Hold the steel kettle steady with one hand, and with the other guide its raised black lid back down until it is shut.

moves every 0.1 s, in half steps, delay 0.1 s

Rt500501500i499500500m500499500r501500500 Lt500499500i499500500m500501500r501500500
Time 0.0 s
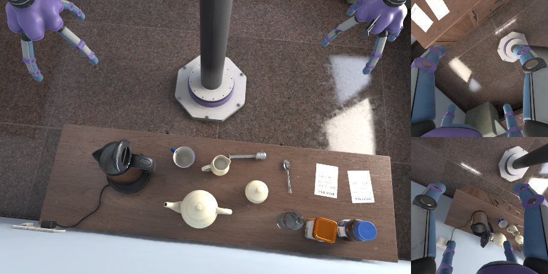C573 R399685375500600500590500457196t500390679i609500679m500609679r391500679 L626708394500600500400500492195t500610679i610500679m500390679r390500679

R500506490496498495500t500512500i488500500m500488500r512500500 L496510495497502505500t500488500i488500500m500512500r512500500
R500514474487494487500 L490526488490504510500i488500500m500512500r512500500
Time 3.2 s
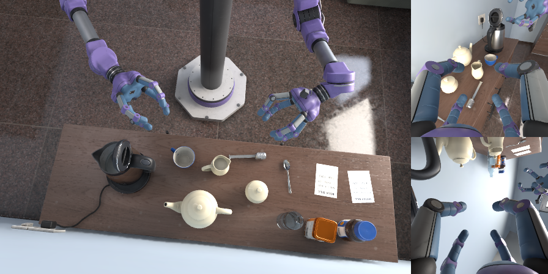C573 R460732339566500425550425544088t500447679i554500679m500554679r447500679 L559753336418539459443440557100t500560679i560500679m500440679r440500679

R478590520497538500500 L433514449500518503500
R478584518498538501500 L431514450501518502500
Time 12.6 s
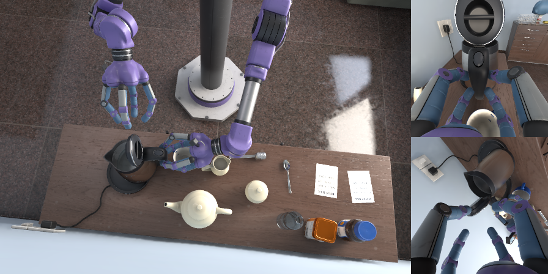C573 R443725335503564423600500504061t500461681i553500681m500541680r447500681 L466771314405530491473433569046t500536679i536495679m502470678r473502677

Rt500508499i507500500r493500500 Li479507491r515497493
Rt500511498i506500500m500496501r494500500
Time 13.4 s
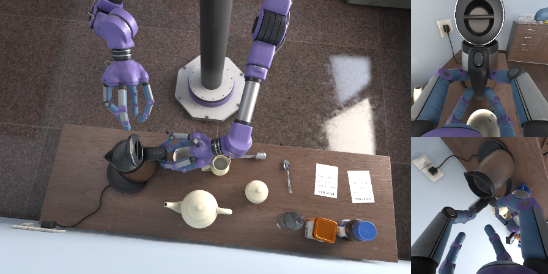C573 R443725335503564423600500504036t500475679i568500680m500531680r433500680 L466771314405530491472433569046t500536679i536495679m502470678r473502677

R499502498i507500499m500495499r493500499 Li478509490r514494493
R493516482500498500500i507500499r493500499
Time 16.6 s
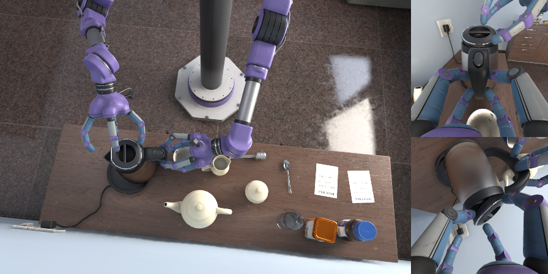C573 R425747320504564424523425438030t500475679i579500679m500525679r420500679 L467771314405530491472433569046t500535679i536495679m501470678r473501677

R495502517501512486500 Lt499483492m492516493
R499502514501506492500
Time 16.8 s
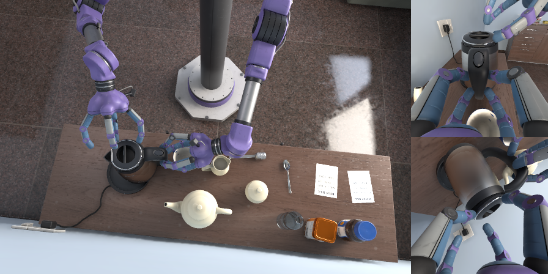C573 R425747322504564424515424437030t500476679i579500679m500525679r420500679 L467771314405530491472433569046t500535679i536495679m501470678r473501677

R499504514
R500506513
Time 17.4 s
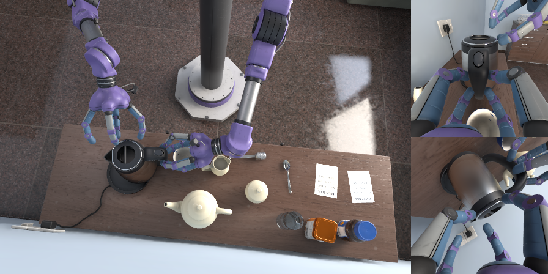C573 R425750326504564424512424436030t500476679i579500679m500525679r420500679 L467771314405530491472433569046t500535679i536495679m501470678r473501677

R508526507
R505522503
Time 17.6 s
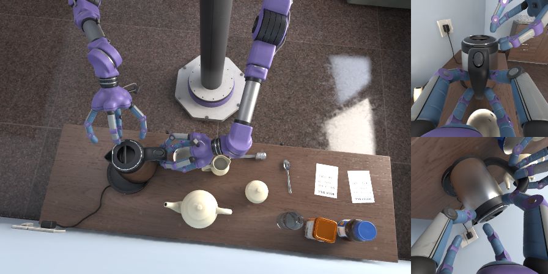C573 R426753327504564424512424436030t500476679i579500679m500525679r420500679 L467771314405530491472433569046t500535679i536495679m501470678r473501677

R503516500
R502508499
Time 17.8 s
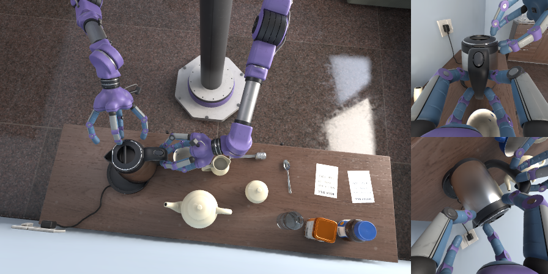C573 R427755327504564424512424436030t500476679i579500679m500525679r420500679 L467771314405530491472433569046t500535679i536495679m501470678r473501677

R500504500
Rm501500500
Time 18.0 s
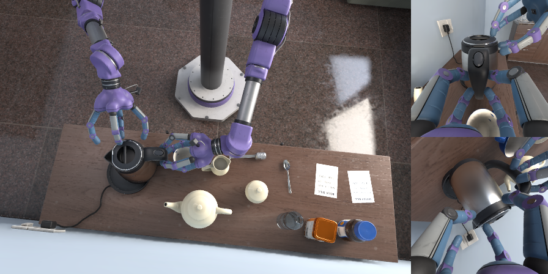C573 R427755327504564423512424437030t500476679i579500679m499525679r420500679 L467771314405530491472433569046t500535679i536495679m501470678r473501677

Rm502499500
R500500500t500485500i473500500m501518500r528500500 Lt499487494i484504493m496513494r511493494
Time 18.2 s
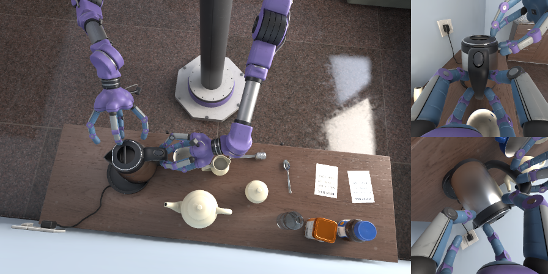C573 R427756327504564423512424437031t500476679i579500679m499526679r420500679 L467771314405530491472433569046t500535679i536495679m501470678r473501677

R498494510t500473500i475500500m501534498r526500500 Lt500496498i494504498m498504498r504498498
R495486519500502500500i479500500 Lt500501500i501500500m500499500r499500500
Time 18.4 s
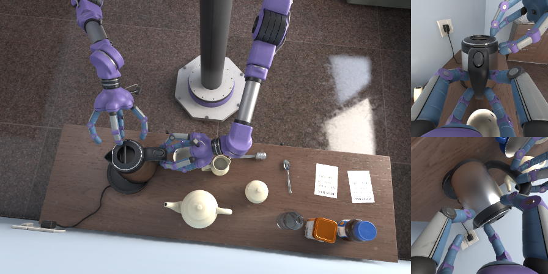C573 R427756328504564424512424436045t500468679i568500679m500533679r432500680 L467771314405530491472433569046t500535678i536495679m502469678r473501677

R491480530500506500500t500484499m500516499 Lt500503500i503501500m500497500r497500500
R493484539500506500500m500503501 Lt500505500i505501500m499495500r494500500
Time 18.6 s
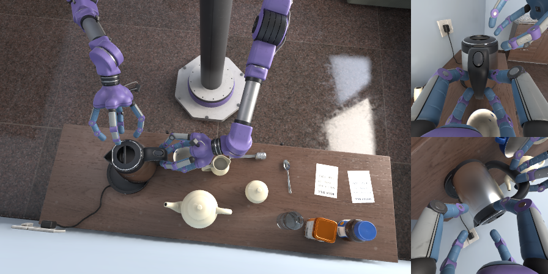C573 R426754330503564423512424436085t500451679i556500679m500555678r445500679 L467771314405530491472433569049t500537679i537494679m502468678r472501677

R505494547497504503500t500497500m500498501 Lt500517500i516504499m498479500r476499501
R521504548494500505500 L503500500t500530499i530505498m498468500r466499501
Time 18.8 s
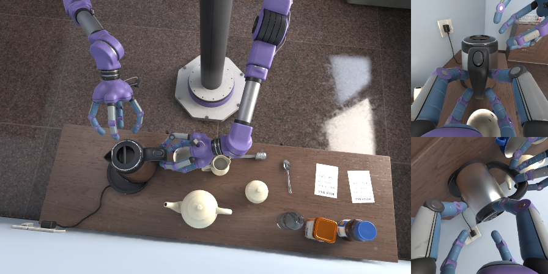C573 R425752335501564423510423437089t500447678i554500679m500556678r446500679 L466771314405530491472433569055t500540679i540495679m502465678r468501677

R532514530491494508500 L512498498500502497500t500528500i532504499m499467500r465499501
R537522511489490512500 L517496496501504494500t500516500i519502500m499479500
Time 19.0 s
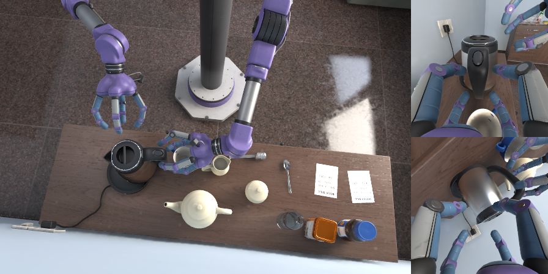C573 R428753340500561421513422439089t500446679i554500679m500555679r446500679 L467771314405530492473433569095t500560679i558499678m501445679r447501678

R537528501487488513500 L522492495501504494500
R537526501487490516500 L526492497501506494500
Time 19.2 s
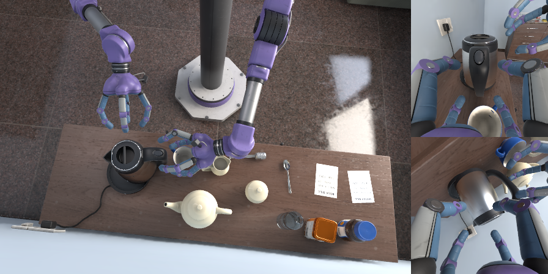C573 R432755340501558418519420443089t500446679i554500679m500555679r446500679 L469770313406532493472433569118t500569679i571500678m500432679r432500678

R534524504488494517500 L530490496501506494500i499500500
R534520504488496517500 L533488496501506494500
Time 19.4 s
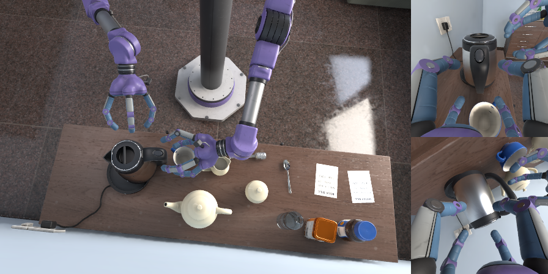C573 R436758340500554416526419448089t500446679i554500679m500554679r446500679 L472770313406534495472434569119t500570679i571500679m500431679r430500678

R534520504491496518500 L539482497501508494500
R532522505492498519500 L547476498500508497500
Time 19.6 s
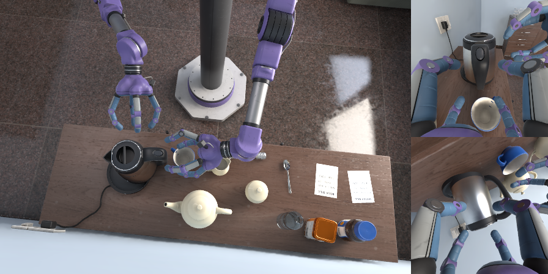C573 R440760341498550414532419452089t500446679i554500679m500554679r446500679 L476768313407536497472434570119t500570679i570500679m500431679r430500678

R534524501491498520500 L557470495500510497500
R537530485488494523500 L572460496500512497500
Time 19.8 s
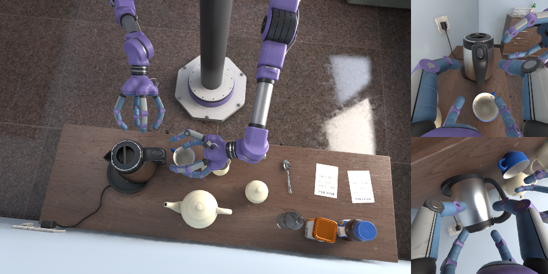C573 R443762341495548412539420454089t500446679i554500679m500554679r446500679 L481766312407537500474434571119t500570679i570500679m500431679r430500678

R541538472486490524500 L579456495499512496500
R550542467485488525500 L554470497500508497500
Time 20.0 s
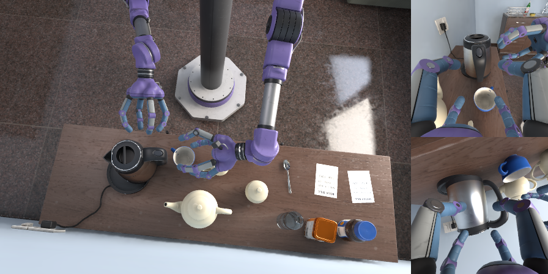C573 R447766339494543410547422459089t500446679i554500679m500554679r446500679 L490761312408538504476435572119t500570679i570500679m500431679r430500678

R557540469483488527500
R564536474481488528500
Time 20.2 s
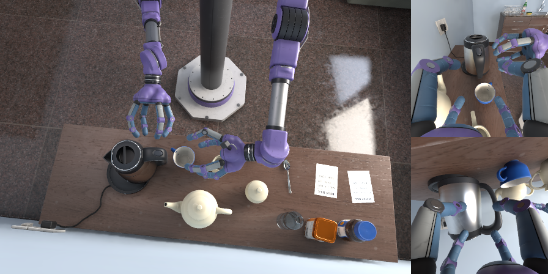C573 R453770335494538407557425466089t500446679i554500679m500554679r446500679 L494758311408539506477435572119t500570679i570500679m500431679r430500678

R565530478483490527500
R542518489490494516500
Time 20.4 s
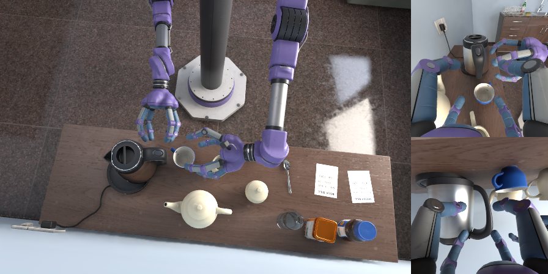C573 R460774332494531405566430473089t500446679i554500679m500554679r446500679 L494759312408539506477435572119t500570679i570500679m500431679r430500678

hold
hold
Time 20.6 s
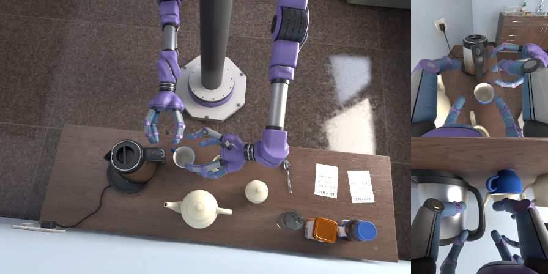C573 R464775331494528404570432476089t500446679i554500679m500554679r446500679 L494759312408539506477435572119t500570679i570500679m500431679r430500678

hold
R500502469500502500500t500506500i494500500m500495500r507500500
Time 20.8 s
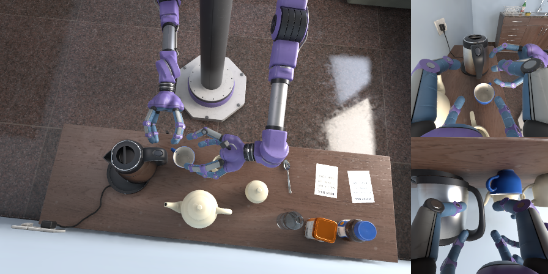C573 R463775331494528404569432476089t500446679i554500679m500554679r446500679 L494759312408539506477435572119t500570679i570500679m500431679r430500678

R502504442500504500500t500512500i488500500m500489500r513500500
R504504438500504500500t500512500i488500500m500489500r513500500
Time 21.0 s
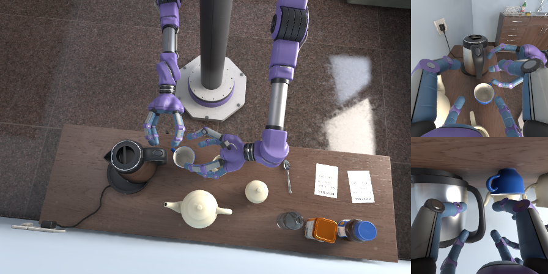C573 R464775327494527404569432476084t500449679i552500679m500552679r449500679 L494758312408539506477435572119t500570679i570500679m500431679r430500678

R502504452t500512500i487500500m500488500r513500500
R501504463t500512500i487500500m500488500r513500500
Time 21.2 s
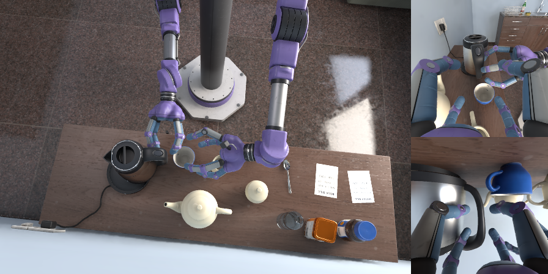C573 R464776321492527404569432475067t500458679i543500679m500545679r458500679 L494759312408539506477435572119t500570679i570500679m500431679r430500678

R500504472t500512500i487500500m500488500r513500500
R501502482t500512500i487500499m500488500r513500499
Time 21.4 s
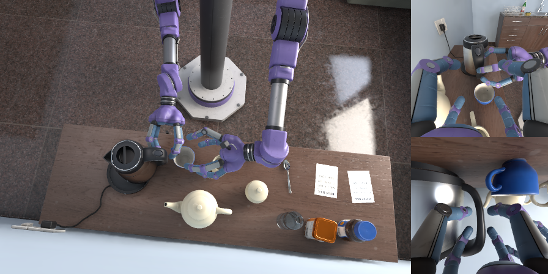C573 R464776317492528404569432475053t500465679i536500679m500538679r465500680 L494759312408539506477435572119t500570679i570500679m500431679r430500678

R500502487t500512500i487500499m500488500r514500499
Rt500512500i487500500m500495500r513500500
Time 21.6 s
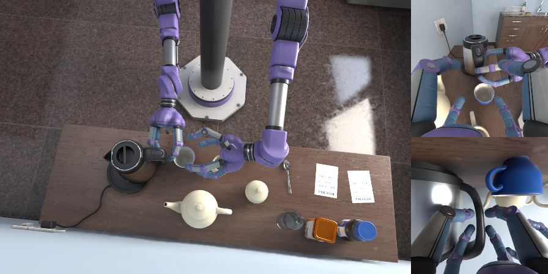C573 R464776315492528404569432475040t500473679i528500679m501532679r472500679 L494759312408539506477435572119t500570679i570500679m500431679r430500678

Rt500500499i488500500m499502500r511500500
Rt500505496i494500496m498490495r505500496
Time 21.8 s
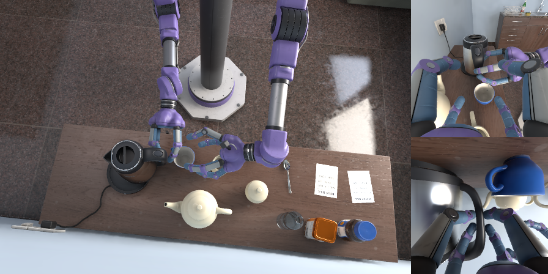C573 R464777314492528404569432475035t500477681i524501680m502531680r479500680 L494759312408539506477435572119t500570679i570500679m500431679r430500678

Rt500510493i487498490m498480490r510501491
Rt500515492i482498486m498475488r515502488
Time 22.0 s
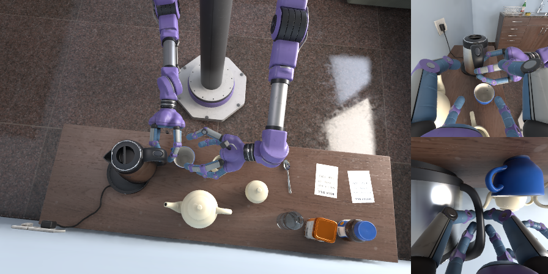C573 R464777314492528404569432475034t500476679i523501680m501530679r481499679 L494759312408539506477435572119t500570679i570500679m500431679r430500678

Rm498479490r514502491
R500498500i483497490m495483491r513503492
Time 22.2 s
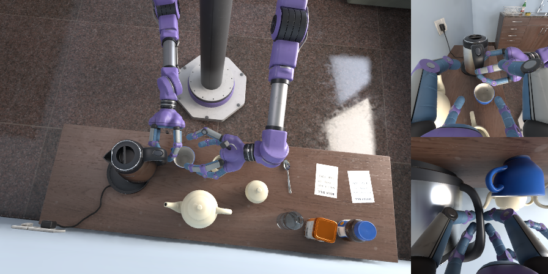C573 R464777314492528404569432475028t500477678i522502677m504525677r482499676 L494759312408539506477435572119t500570679i570500679m500431679r430500678

Rm494484492r512503493
Ri484496491m493485492
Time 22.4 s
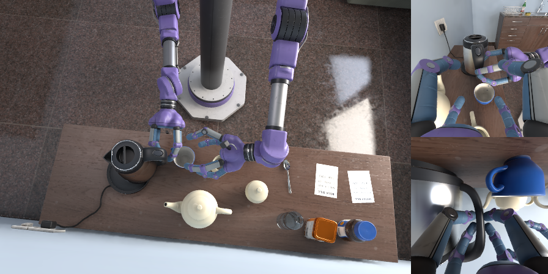C573 R464777314492528404569432475028t500477678i522502677m504525677r482499676 L494759312408539506477435572119t500570679i570500679m500431679r430500678

R501496502
hold
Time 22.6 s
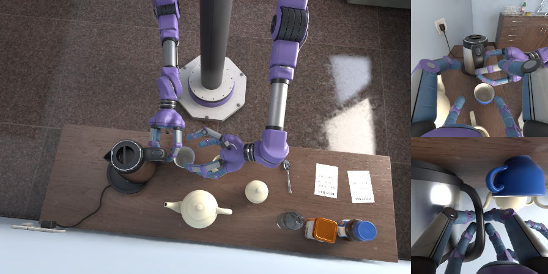C573 R464777314492528404569432475028t500477678i522502677m504525677r482499676 L494759312408539506477435572119t500570679i570500679m500431679r430500678

Ri484495491m492485493
hold
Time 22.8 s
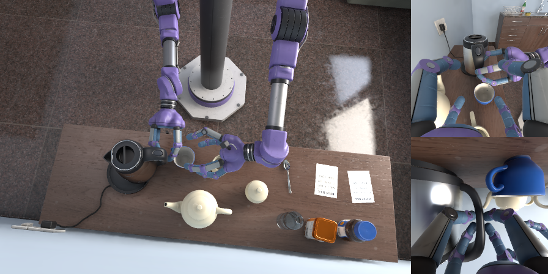C573 R464777314492528404569432475028t500477678i522502677m504525677r482498676 L494759312408539506477435572119t500570679i570500679m500431679r430500678

hold
R495498497499504498500i484494490m491485492r512504493
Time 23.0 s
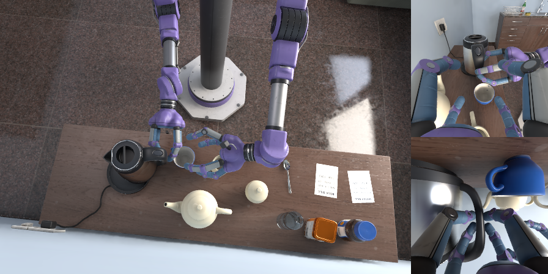C573 R464777314492528404569432475028t500477678i522501677m504525677r482498676 L494759312408539506477435572119t500570679i570500679m500431679r430500678

R488498492499508498500
R483500485500510500500
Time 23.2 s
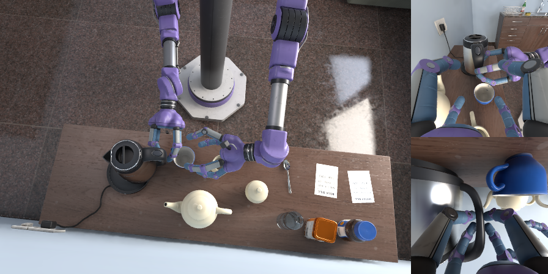C573 R463776314491527404569432474028t500477678i522502677m504525677r482499676 L494759312408539506477435572119t500570679i570500679m500431679r430500678

R477504485503514500500i483492490m490484492
R472504481502518499500 L500500500
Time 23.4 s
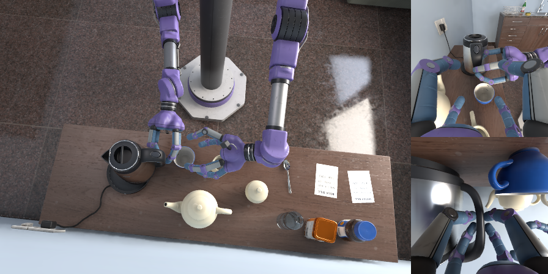C573 R462776312487527405568432472027t500478678i522502677m504525677r482499676 L494759312408539506477435572119t500570679i570500679m500431679r430500678

R470502478500520500500
R470502478501520502500t501513493i483491490m489484492r511504493 L500500500
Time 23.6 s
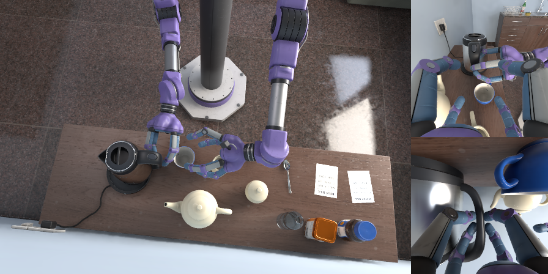C573 R459776310482527406565432467028t500478678i522502677m504525677r482499676 L494759312408539506477435572119t500570679i570500679m500431679r430500678

R473502483501518502500
R477502488502516499500
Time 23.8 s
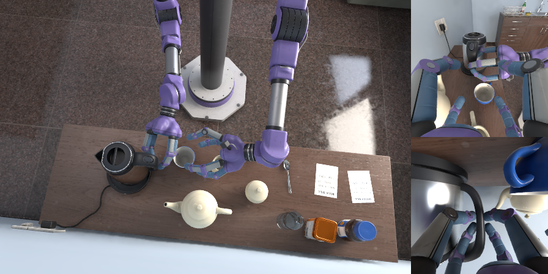C573 R456776307475527407564432463028t500478678i522502677m504525677r482499676 L494759312408539506477435572119t500570679i570500679m500431679r430500678

R481502492502514499500t501513493i483490490m489484492r512505493
R486502496
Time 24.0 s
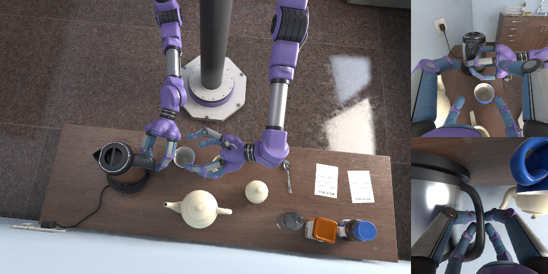C573 R454776306471527408561432460028t500478678i522502677m504525677r482499676 L494759312408539506477435572119t500570679i570500679m500431679r430500678

R493504501
Rt501513493i483489491m488484492
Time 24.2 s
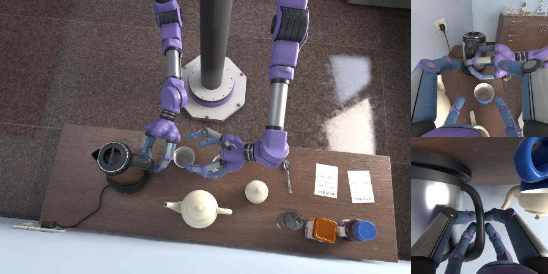C573 R453776305470527409561432459028t500478678i522502677m504525677r482499676 L494759312408539506477435572119t500570679i570500679m500431679r430500678

hold
Rt501510494i487496493m496488494r509504495
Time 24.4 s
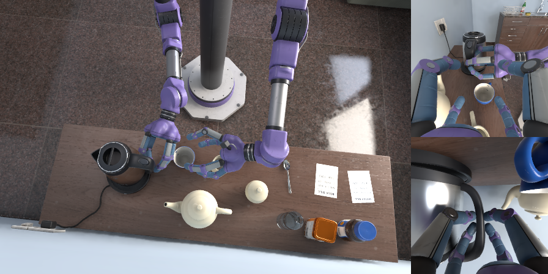C573 R453776305470527409561432459028t500478678i522502677m504525677r482499676 L494759312408539506477435572119t500570679i570500679m500431679r430500678

R497504505t500503499i496497498m497496499r503501499
Rt500499500i501500500m500501500r499500500
